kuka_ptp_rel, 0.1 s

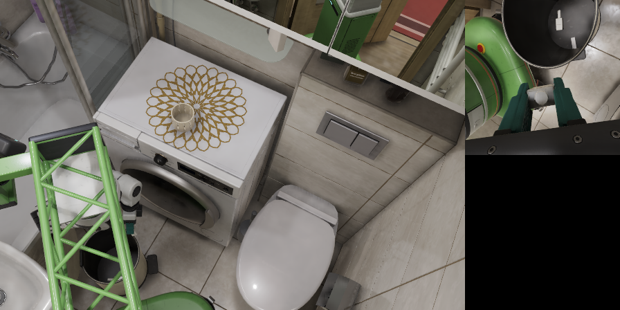R joints -63 39 133 80 -46 -78 52, 474 -22 513, -38 19 -90, 89 -19 -42, 31. Torso joints 420. Camera -109 -149 2324, 39 -18 -90, -30 -95 6

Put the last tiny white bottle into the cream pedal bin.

PTP_REL {A1 0.36, A2 -1.74, A3 -0.46, A4 -5.41, A5 1.25, A6 2.62, A7 0.41}
GRIP(21.6)
